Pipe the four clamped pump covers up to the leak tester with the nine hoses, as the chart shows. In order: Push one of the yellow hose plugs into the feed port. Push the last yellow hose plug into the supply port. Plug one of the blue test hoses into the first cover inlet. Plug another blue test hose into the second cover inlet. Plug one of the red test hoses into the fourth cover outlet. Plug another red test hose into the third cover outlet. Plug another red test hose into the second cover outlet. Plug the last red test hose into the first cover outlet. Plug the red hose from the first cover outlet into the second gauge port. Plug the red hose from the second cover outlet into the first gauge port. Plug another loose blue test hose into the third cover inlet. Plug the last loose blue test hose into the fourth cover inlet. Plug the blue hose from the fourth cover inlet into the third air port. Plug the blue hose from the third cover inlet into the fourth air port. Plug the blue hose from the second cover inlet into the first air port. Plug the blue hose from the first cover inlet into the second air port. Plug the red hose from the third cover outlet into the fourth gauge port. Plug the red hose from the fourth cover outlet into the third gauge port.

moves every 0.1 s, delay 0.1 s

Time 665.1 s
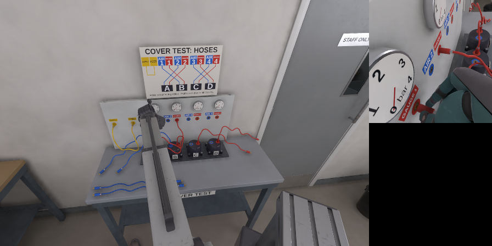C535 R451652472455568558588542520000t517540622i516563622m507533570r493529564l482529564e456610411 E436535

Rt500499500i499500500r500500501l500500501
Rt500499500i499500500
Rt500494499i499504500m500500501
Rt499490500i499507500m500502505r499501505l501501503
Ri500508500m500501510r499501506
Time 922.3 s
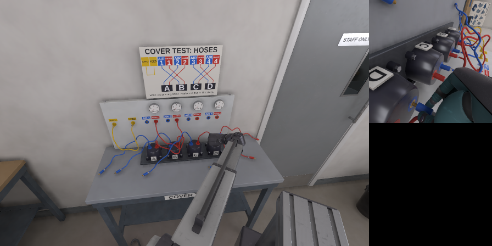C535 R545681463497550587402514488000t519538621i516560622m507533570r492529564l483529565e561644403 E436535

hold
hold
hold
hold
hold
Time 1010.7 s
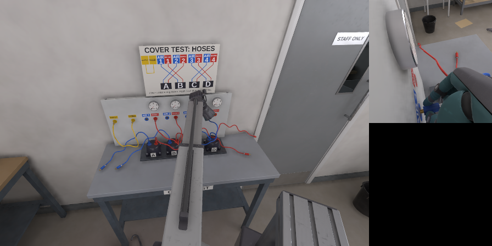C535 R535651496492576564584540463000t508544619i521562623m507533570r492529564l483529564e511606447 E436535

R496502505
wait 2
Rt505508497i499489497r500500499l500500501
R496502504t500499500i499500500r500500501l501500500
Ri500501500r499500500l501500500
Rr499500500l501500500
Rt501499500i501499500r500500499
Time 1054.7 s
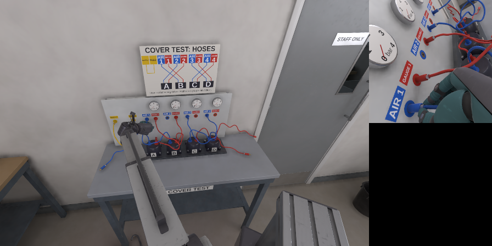C535 R431661475475535590592537512008t521542621i521557621m504573623r487574620l472576608e429635404 E436535

Rt507475499i498510501
Rt508482497i498510500
Rt499492500i500507500
Rt495503502i501502501
Rt494507502i502499501
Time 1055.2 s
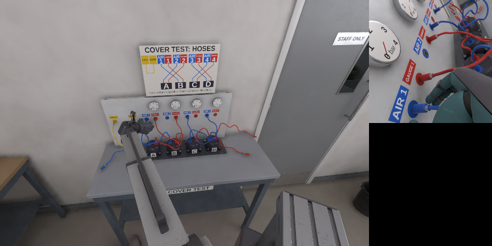C535 R431661476474535590592537512039t528518620i519570622m504573623r487574620l472576608e429635404 E436535

Rt496509501i501497501
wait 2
Ri500499500
hold
R499499499
R502494493
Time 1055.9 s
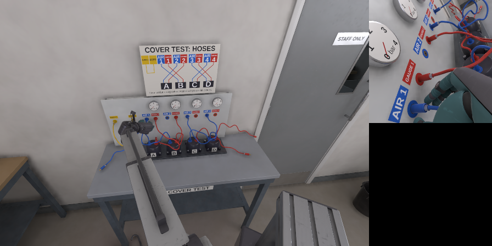C535 R431661476474535590592537512030t522526622i521568623m504573623r487574620l472576608e429635404 E436535

R505488487498499500500
R509480483493498499500
R511475483488496498500
R512474485486494498500
R510477487487494499500
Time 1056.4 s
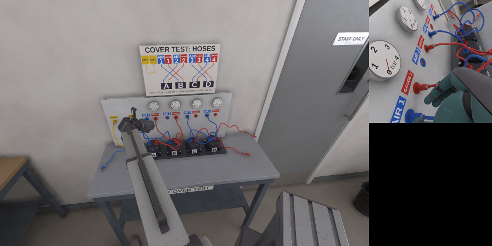C535 R434655471473541587592537511029t522526622i521568623m504573623r487574620l472576608e434625400 E436535

R506486493491496499500
R501495498
hold
hold
R500493494499496499500t493501500i495504500m501479488r501478490l503487499
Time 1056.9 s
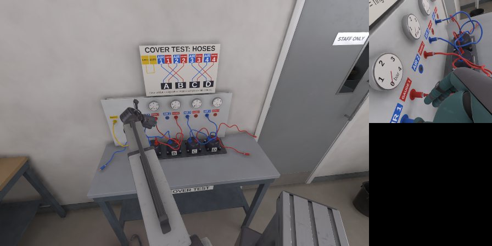C535 R439641469468555577592537512029t522526622i521568623m504573623r487574620l472576608e439609402 E436535

R501485488496491498500t494502500i494502500m502463464r504457458l507465486
R501479481494486497500l509459463
R498479475492481496500i497498500
R490490468490475495500t499501500i499497500
R482502464489471493500t500512496i501490498m500498497r500499497
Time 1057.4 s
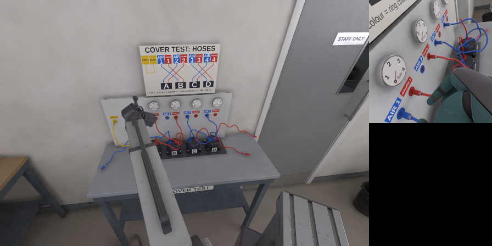C535 R438640458456562565590535527011t516528622i515569623m506537589r491532580l481534579e444606393 E436535

R477508463490469493500t499500500i500498500m500500499r500501500
R475510463491468494500r500500501
R475511463493467495500r500500501
R476511463494466495500m500500501l501500500
R476511464495466496500
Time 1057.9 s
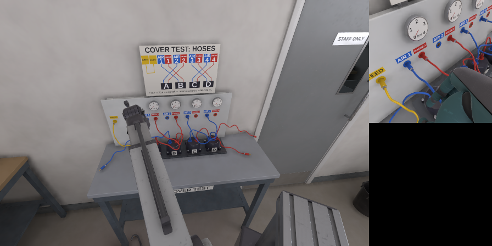C535 R426644437439576524567533566007t515529622i515566623m506536586r491531578l481533571e449604382 E436535

R475512466496466497500
R475519473497467498500
R476527480497468498500
R476532484497469499500
R475534485497468500500
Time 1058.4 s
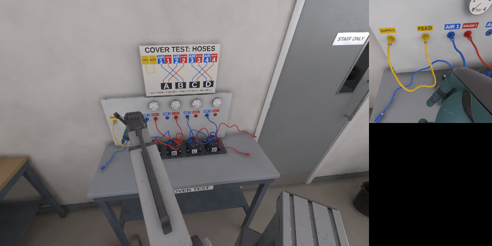C535 R415651420441580486526535590008t514528622i515567623m506536587r491531579l481532571e450609379 E436535

R474535485498468502500
R475535485499469504500
R476534481501470506500
R476533478502470507500
R476533476503471508500
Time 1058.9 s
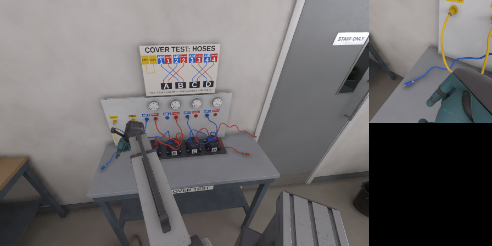C535 R402670409458577453467535587008t515528622i515567623m506536587r491531579l481532571e446624386 E436535

R476534478503472510500
R475533489504474511500
R474532503506477512500
R474535514506479513500
R475538520506482513500
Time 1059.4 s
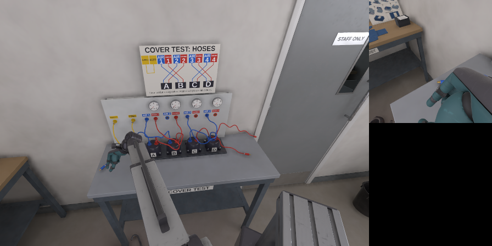C535 R390686401470575441424519562008t515528622i515567623m506536587r491531579l481532571e439643393 E436535

R478533526505487511500
R482524529504493508500
R485513530503497504500
R487505530502499502500
R490500526
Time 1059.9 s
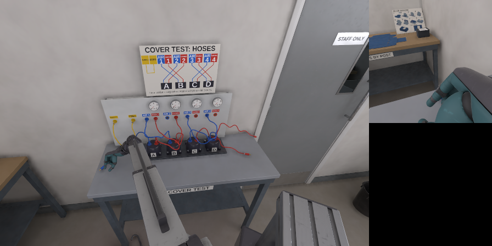C535 R380700414470575441411500545008t515528622i515567623m506536587r491531579l481532571e432659411 E436535

R492497521501501501500
R495498512
R498499504501500500500
R499500500
hold
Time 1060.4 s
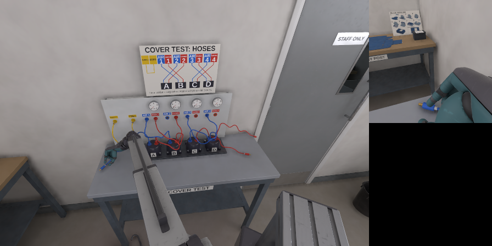C535 R377699423469575442411498546008t515528622i515567623m506536587r491531579l481532571e429659420 E436535

hold
R493505503501500499500
R486511506502499499500
R480516509502498499500
R479517509502499499500
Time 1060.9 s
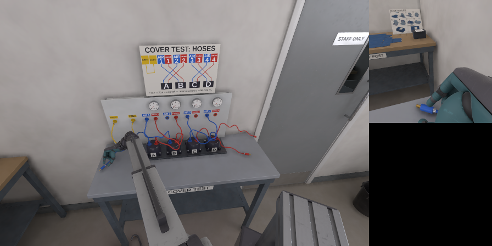C535 R373702424470577443410498544008t515528622i515567623m506536587r491531579l481532571e426661421 E436535

R484516506502499499500
R490515501
R494513498
R496510497
R498506498
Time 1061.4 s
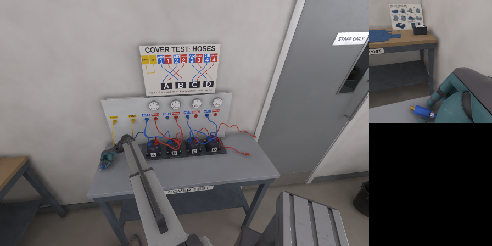C535 R367710426472578445410498543008t515529622i515567623m506536587r491531579l481532571e419667423 E436535

hold
R499504499
hold
R499503499t497501500i500498500
R499502499499500500500t497504500i501495499
R499501499i501495499
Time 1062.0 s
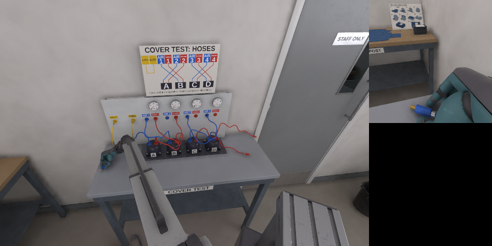C535 R367704429471578445410498544006t517530622i515566623m506536587r491531579l481532571e419662426 E436535

R499501500499500501500
R499502500t498504500i500502500
Rt498504500i499503501
R500503500i499504501
Rt498504500
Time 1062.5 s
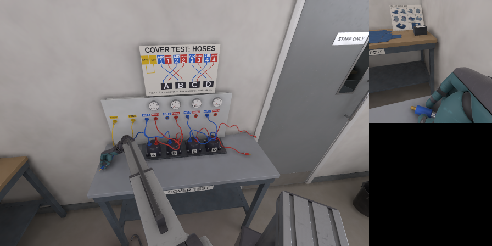C535 R367704429471577444410498544000t517535622i516564622m506536587r491531579l481532571e419662427 E436535

Rt497504500i500498500
Ri501496499
Rt497504500i501495499
Rt497500499i500501500
Rt498508497i501493499m500499498r500500498l501500499
